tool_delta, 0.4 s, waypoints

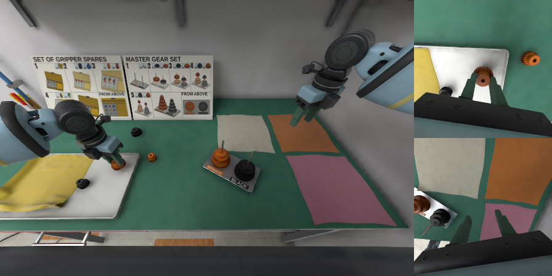R 319 309 353, 0 100 0, 94 0 34, 53. L -337 438 273, 0 100 -1, 98 0 -18, 29. Base. Head 0 49. Camera 1312, 0 75 66, 100 0 0

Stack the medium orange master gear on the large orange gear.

R500500500 L508535450500500500472 B500500500 E500500
